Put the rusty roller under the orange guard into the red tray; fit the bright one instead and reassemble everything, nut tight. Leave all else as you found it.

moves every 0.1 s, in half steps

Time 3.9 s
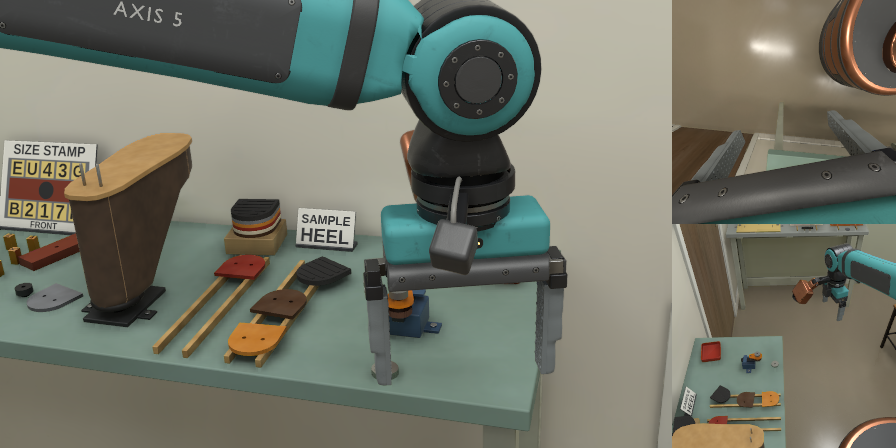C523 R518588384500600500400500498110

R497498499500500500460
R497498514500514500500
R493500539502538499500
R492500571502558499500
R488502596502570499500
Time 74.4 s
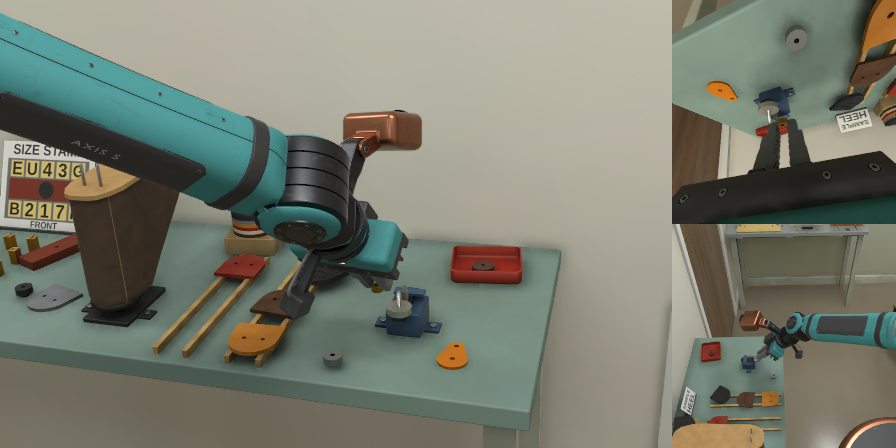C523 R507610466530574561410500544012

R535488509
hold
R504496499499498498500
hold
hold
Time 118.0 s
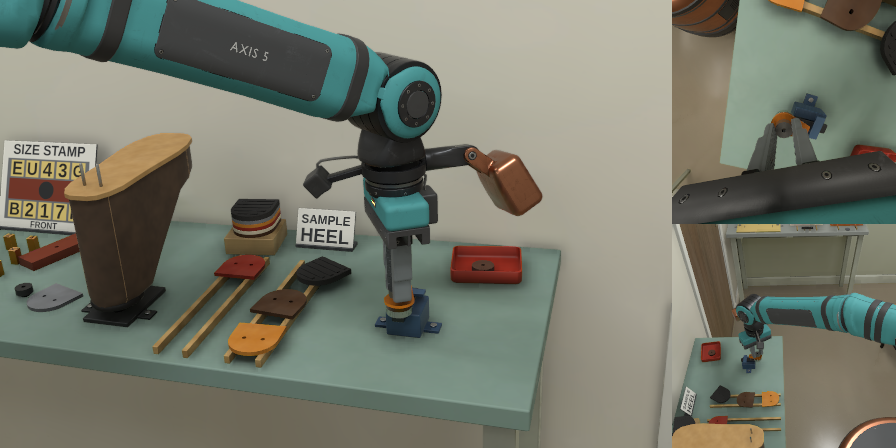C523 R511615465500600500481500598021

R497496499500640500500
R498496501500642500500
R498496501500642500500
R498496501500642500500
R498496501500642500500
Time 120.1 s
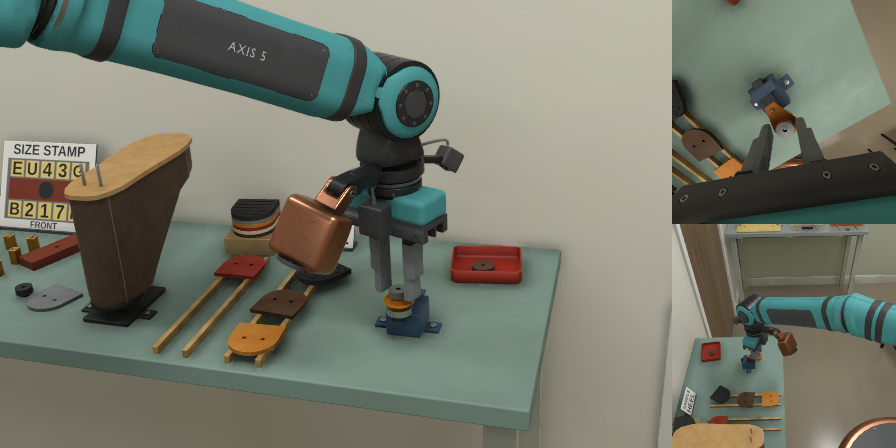C523 R511615466500600500576500434032

R497498499500442500500
R497496499500408500500
R497496499500388500500
R499496498500382500500
R499498498500380500500
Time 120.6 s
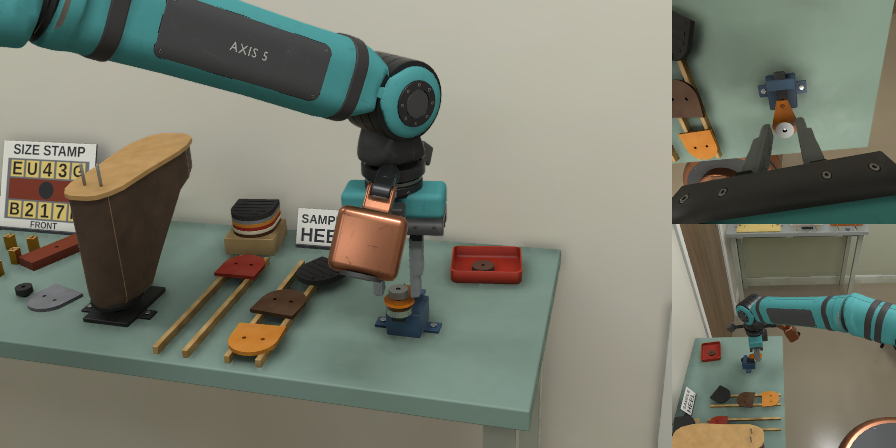C523 R511615466499600500599501488032

R499498498499400498500
R497496499501438497500
hold
hold
R499498498500500500500
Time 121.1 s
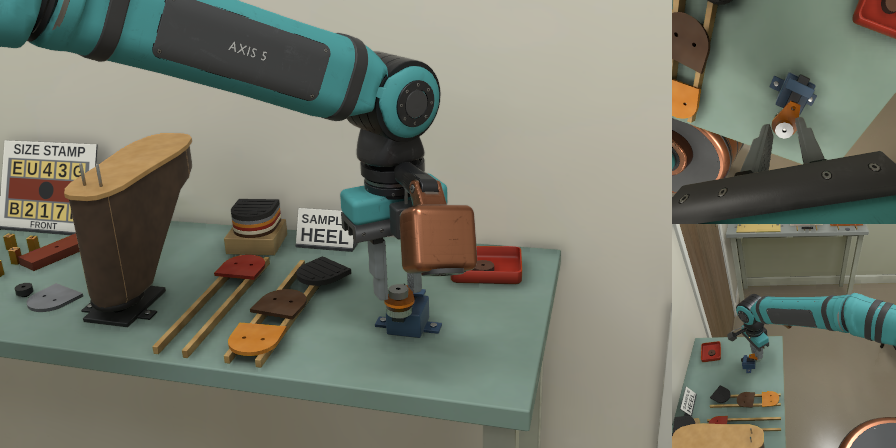C523 R511615466500600500595500532032

R499498498
R499498498500500500469
hold
hold
hold
R499496498500506500500
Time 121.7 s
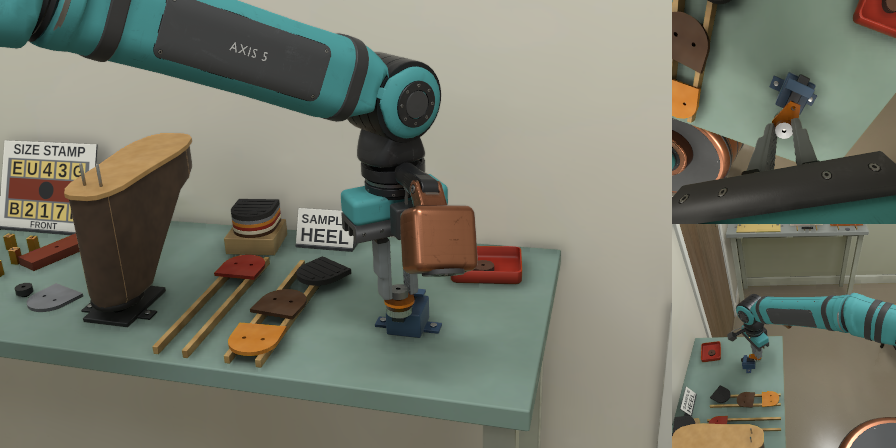C523 R511615466500600500595500532021

R499496498500544500500
R499496498500586500500
R497496499500620500500
R497496499500628500500
R497496499500594500500
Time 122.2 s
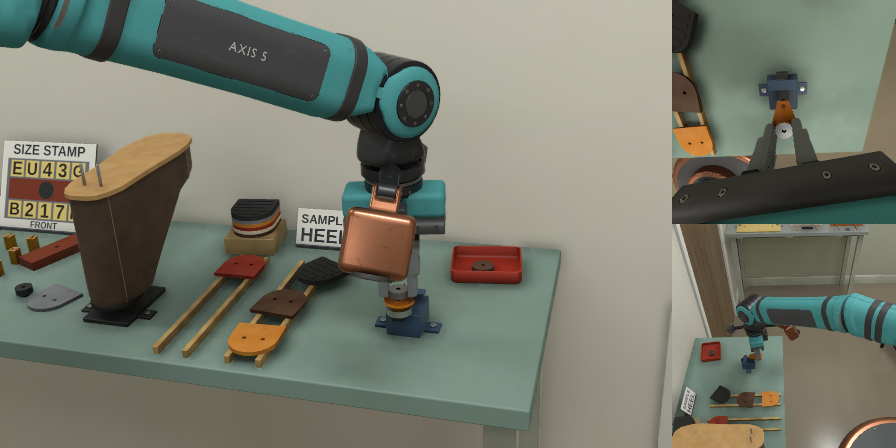C523 R511615466501600500597500477022

R497496497501552502500
hold
hold
hold
R497496499500532500500
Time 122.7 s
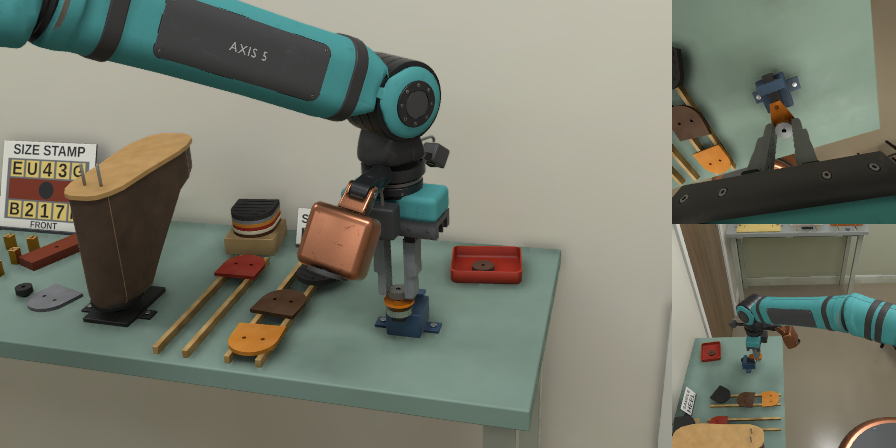C523 R511615466500600500590500457022

R497496499500556500500
R497496499500554500500
R497496499501532502500
hold
hold
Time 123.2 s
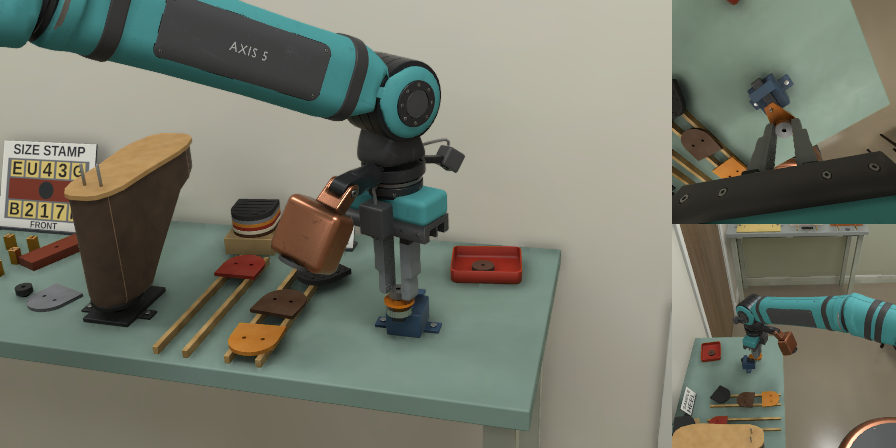C523 R511615466500600500576500435022

hold
R497496499500502500525
hold
R497498499
hold
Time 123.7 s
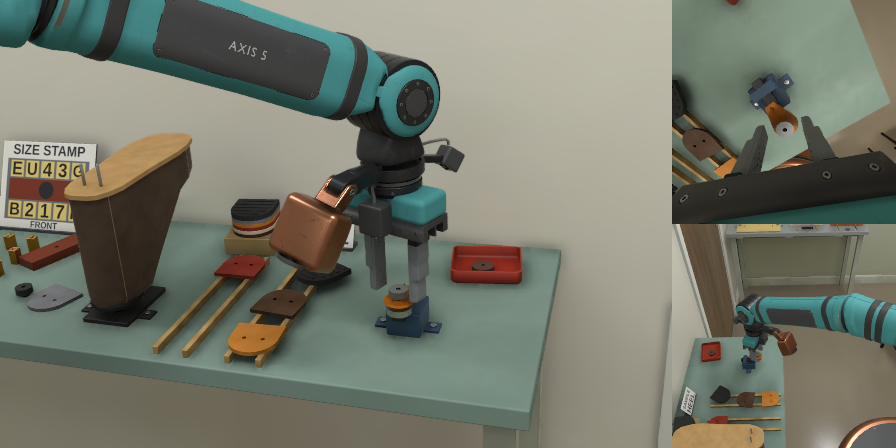C523 R511615466500600500575500434047

R499496498
R499482498
R497464497
R489444493
R481430488
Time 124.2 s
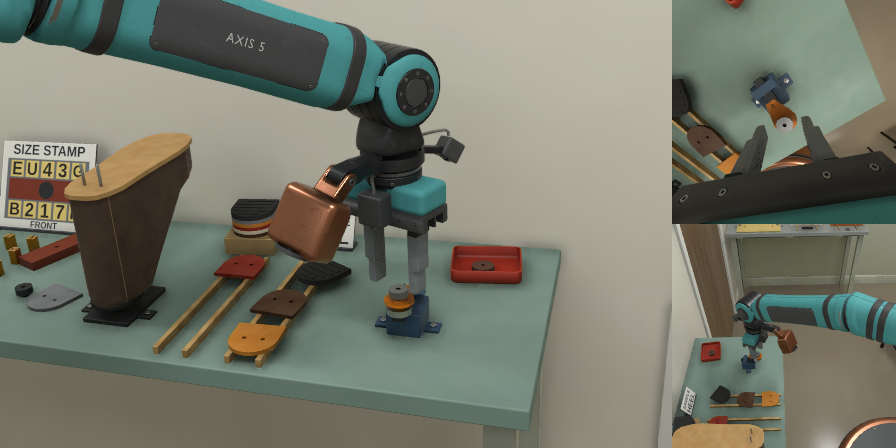C523 R510611465500600500575500434047

R472420481
R468418476
R468428476
R471442479
R480464486
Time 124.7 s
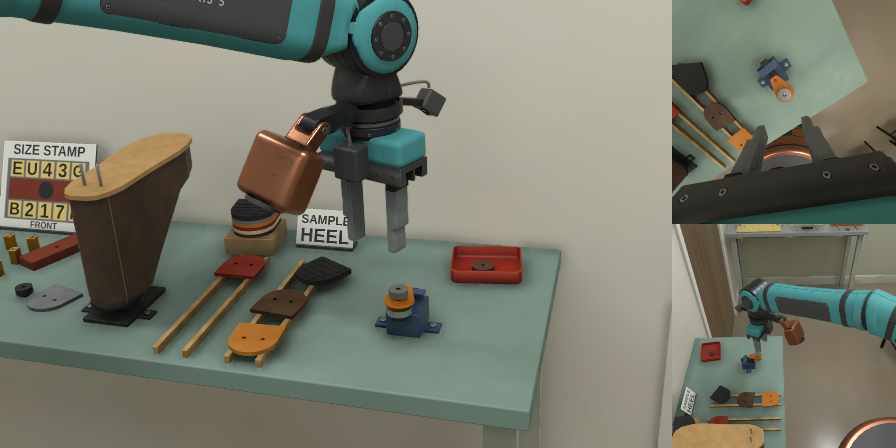C523 R504596461500600500575500434047

R489480493
hold
hold
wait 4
R499496496
hold
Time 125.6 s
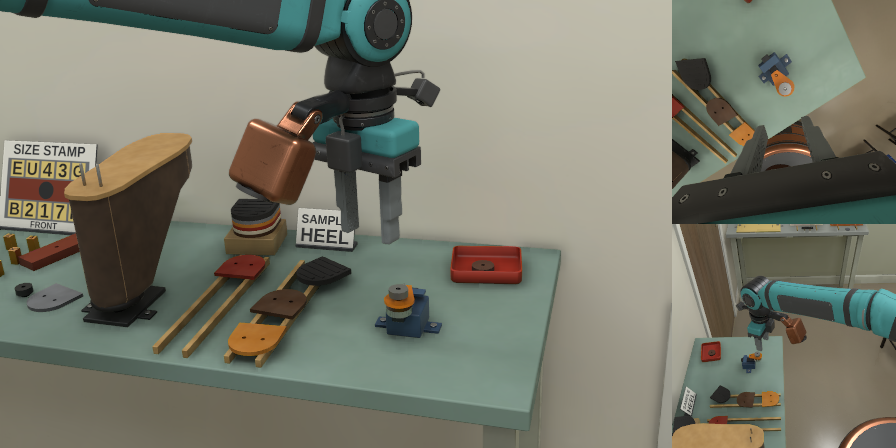C523 R503594461500600500575500434047

hold
hold
hold
hold
hold
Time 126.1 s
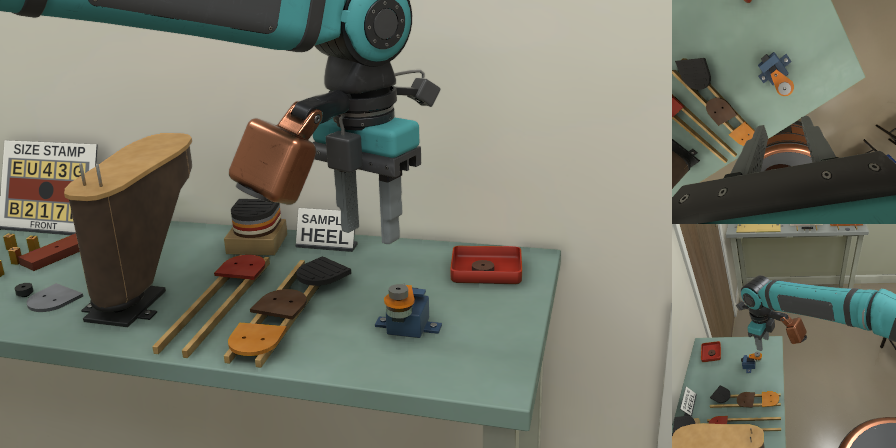C523 R503593461500600500575500434047

hold
hold
hold
hold
hold
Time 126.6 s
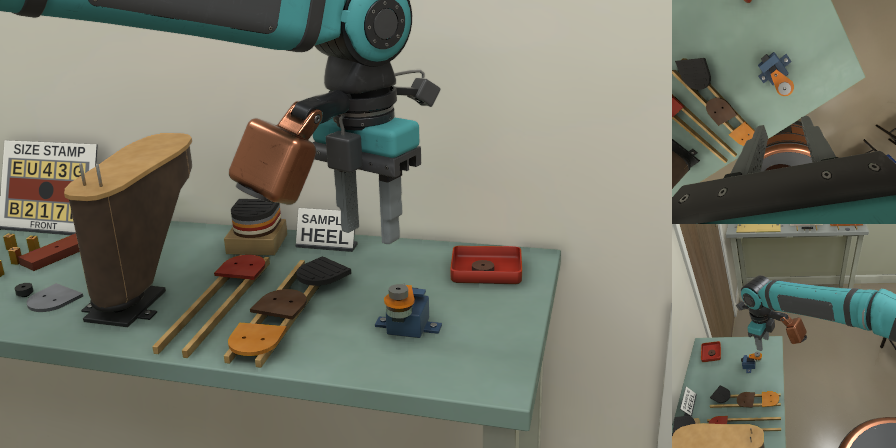C523 R503593461500600500575500434047

done
